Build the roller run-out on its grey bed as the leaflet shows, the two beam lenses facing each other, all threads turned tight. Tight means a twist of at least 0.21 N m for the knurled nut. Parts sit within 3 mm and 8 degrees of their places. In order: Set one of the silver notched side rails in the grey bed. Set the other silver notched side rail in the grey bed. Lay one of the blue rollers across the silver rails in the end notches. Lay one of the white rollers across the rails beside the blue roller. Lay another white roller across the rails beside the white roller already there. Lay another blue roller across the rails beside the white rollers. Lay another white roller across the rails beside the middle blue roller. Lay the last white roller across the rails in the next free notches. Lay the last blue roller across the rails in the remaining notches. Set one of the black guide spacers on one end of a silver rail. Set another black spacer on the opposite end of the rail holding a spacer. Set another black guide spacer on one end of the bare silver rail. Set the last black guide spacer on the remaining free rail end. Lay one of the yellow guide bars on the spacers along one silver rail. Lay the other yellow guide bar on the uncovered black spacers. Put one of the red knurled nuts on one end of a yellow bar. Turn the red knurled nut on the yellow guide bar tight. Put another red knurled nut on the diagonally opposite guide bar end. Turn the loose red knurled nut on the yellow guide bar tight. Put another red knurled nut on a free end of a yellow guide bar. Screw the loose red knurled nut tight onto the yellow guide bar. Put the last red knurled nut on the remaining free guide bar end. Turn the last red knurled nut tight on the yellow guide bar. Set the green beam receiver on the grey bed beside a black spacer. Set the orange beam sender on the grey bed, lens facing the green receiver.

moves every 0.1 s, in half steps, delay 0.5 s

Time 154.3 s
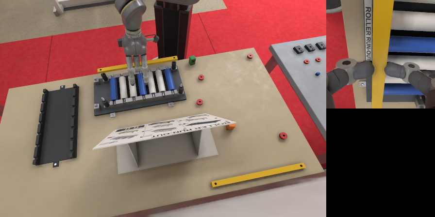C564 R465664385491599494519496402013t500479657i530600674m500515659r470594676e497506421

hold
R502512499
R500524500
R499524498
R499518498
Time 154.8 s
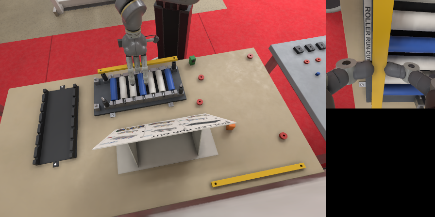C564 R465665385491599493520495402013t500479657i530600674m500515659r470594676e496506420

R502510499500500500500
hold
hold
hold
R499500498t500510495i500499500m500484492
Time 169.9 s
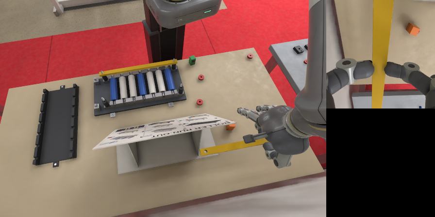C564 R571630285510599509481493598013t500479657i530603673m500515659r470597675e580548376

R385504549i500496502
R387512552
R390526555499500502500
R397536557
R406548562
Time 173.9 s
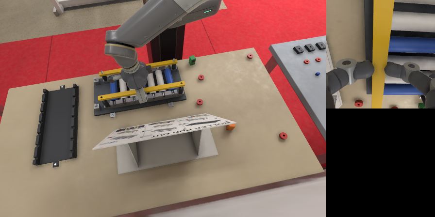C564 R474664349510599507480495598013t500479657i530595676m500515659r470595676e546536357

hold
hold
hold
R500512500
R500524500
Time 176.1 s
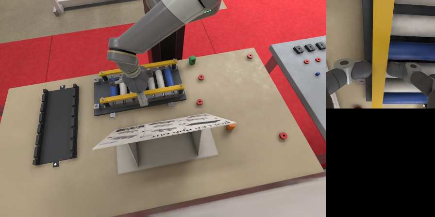C564 R474670349510599507480495598020t500475657i530595676m500519660r470595676e545540354

R600448516492432498500i500504497e550426605
R614470518494430498500e545436609
R623488517494428498500r500501499e537446607
R626498514492426498500e527456599
R627502510493428496500e520466588
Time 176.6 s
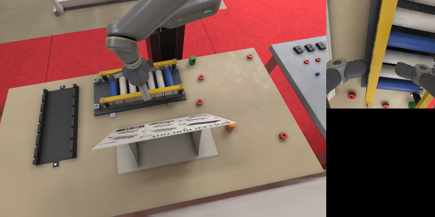C564 R478658350509599505463498593041t500467658i530621660m500531660r470621660e548528365

R628506506493428496500e515474576
R628508500492428498500e513482563
R626508493492428498500
R627506484492428498500
R626506476492428498500
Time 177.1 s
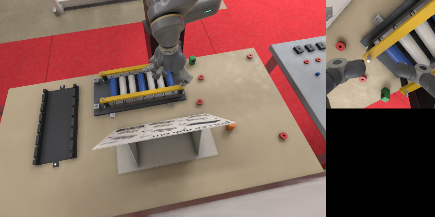C564 R510650354507600504413505548041t500467658i530624657m500531660r470624657e559510394

R622508466494428500500
R620508459494428500500
R617508450494428498500
R613506444494428498500
R608506434492428499500e530536472
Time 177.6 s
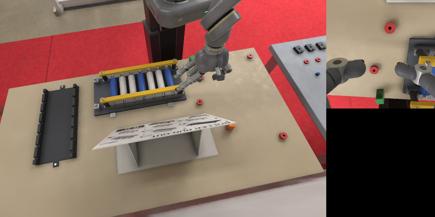C564 R545652353507600502402507480041t500467658i530624657m500531660r470624657e564507411

R605508429492428499500e531542464
R602508424494428500500e527546454
R598510418494428500500e524552447
R593518415494428500500
R590526416494428500500
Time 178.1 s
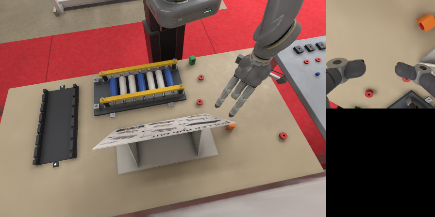C564 R578654342505600500440503420041t500467658i530624657m500531660r470624657e572513409

R583542418493428502500
R573558425493430502500
R549570446496440501500
R523570468496452501500
R506544483496474499500
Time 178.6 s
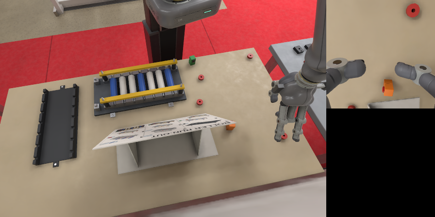C564 R607657321504600498506498400041t500467658i530624657m500531660r470624657e580528397

R498516493
R495502496499500497500
R496500499
R498502499
R497516501500490500500
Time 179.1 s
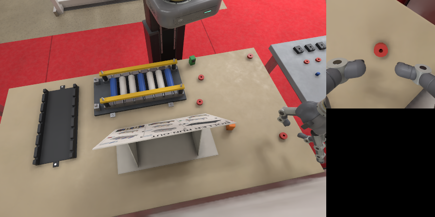C564 R625674305503600497565496424041t500467658i530624657m500531660r470624657e584550379

R496532501500478500500
R496544499500482500500
R498546499500490500500e507530492
R500542500
R500536500
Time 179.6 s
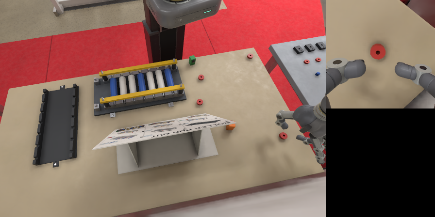C564 R625675304504600496566494425041t500467658i530624657m500531660r470624657e584550379

R498520499
R498506499
hold
hold
Rt500503501m500497501
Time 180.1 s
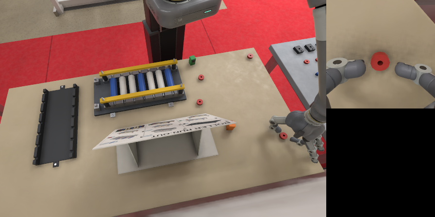C564 R624686304504600497575495434041t500467658i530624657m500531660r470624657e584557376

R500502500t500512500m500489500
R500504500t500501500m500498500
Rt500505498i500498502m500492496r500496503
R500504500t500509496i500494505m500485492r500494505
R500504500t500514494i500491508m500479489r500492506
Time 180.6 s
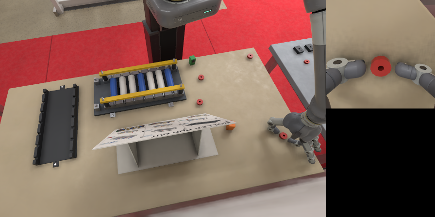C564 R624688304504600497575495434040t500467657i530624657m500531660r470624657e584559375

Ri500492507m500483492r500492506
Rt500513495i500492506m500482492r500492506
R500500500i500493505m500481492r500492505
R500498500t500513495i500495504m500480491r500492505
R500496500t500512495r500492505
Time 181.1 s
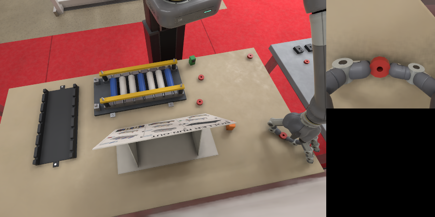C564 R624689304504600497575495434022t500475656i530621661m500521657r470620660e584559375

R497492501499498502500t500511495i500497502m500482491r500493504
R495470503499486502500t500510496m500483492r500493504
R487446506499470502500m500484492r500494504
R466432514501454503500t500509496i500499501m500484493r500495503
R445432526501440504500m500485493r500494503
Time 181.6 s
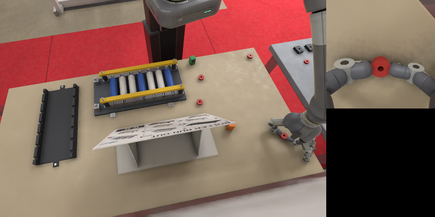C564 R624689304505600496575494434021t500477656i530611669m500521658r470609668e584559375

R430440534501432504500t500509496r500494503
R422452540501432504500
R416460540503432505500
R415464542503432505500i500502499m500486493e441434508
R417468542503434503500t500508497e440440510
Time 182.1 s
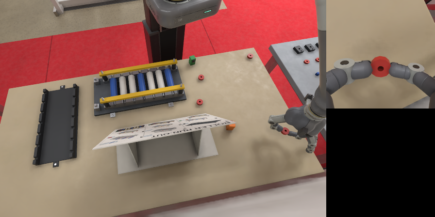C564 R619677307504600497590495457022t500476656i530608670m500521659r470600674e580548376

R420470539503438503500
R433476533501448503500
R450482524501460503500
R473492512501478503500
R492498504
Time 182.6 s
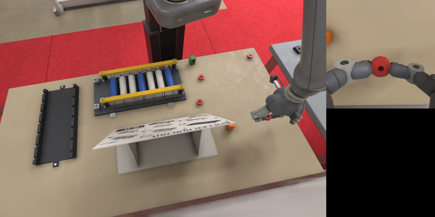C564 R597664318503600499598498522022t500476656i530607671m500521659r470595676e564525378

R500500500
hold
B499500499
B492500494
B480500484
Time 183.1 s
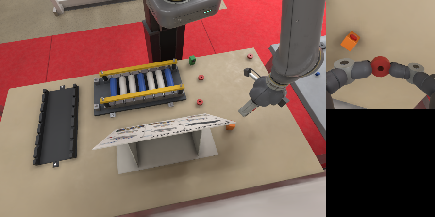C564 R584659324501600500583499556022t500476657i530608670m500521659r470595676e551515380

B466501473
B454502463
R496498501 B446502458
B442502456
B442502455
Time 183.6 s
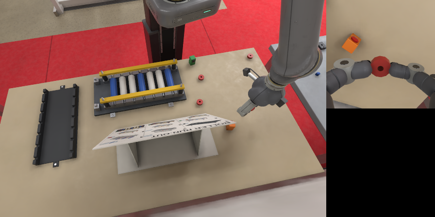C564 R582660325501600500584499554022t500476657i530608670m500521659r470595676e551515381

B446502456
B453502462
B463501471
B476501483
R504502498
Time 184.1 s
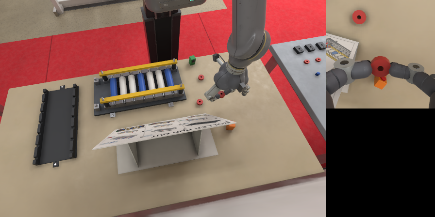C564 R553659342501600500591499541022t500476657i530608670m500521659r470595676e533515400

hold
hold
hold
hold
hold
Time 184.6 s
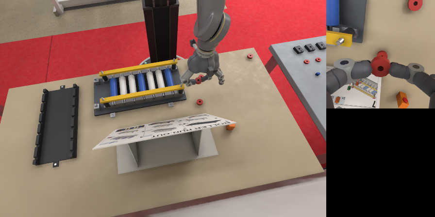C564 R534659357501600500595499530022t500476657i530608670m500521659r470595676e518515418

hold
R486496501502472500500
R470494503502442500500
R460492500502432500500
R462494503502430500500
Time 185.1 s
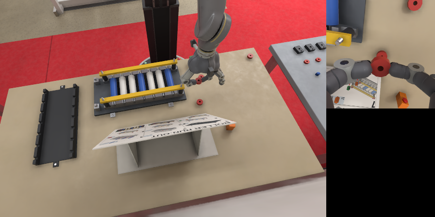C564 R534659356501600500595499531022t500476657i530608670m500521659r470595676e519515419

R464494503502430500500
R462494503502430498500
R462498501504430498500
R464504501504430498500
R474514501504436498500e447514484
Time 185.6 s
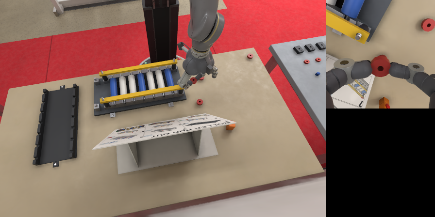C564 R528658356501600501574499567022t500476657i530608670m500521659r470595676e512514418

R484520501502446498500e441520480
R490514500500468498500e460514486
Re486504495
hold
hold
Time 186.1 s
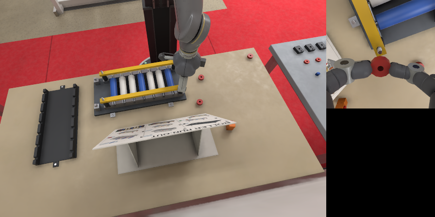C564 R518658357500600505516495599022t500476657i530608670m500521659r470595676e499514416

R500506502498500502500
R504512502498500504500e502504494
R504512502e494508492
R500510500e492508494
R500510500e494506494
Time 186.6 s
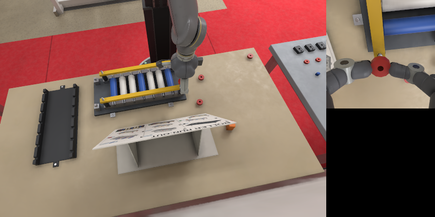C564 R517661357500600505496495600022t500476657i530608670m500521659r470595676e491517413

R500508500
R500506500
hold
hold
hold
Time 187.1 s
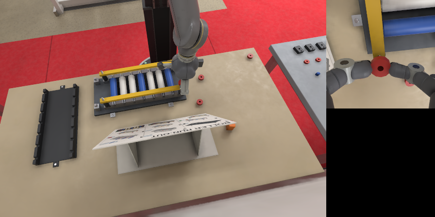C564 R517663357498600504496496600022t500476657i530608670m500521659r470595676e490518411

hold
R500502500m500487494
R500506500t500507497m500489495
R500508500t500506498m500490496
R500508500500508500500m500491496
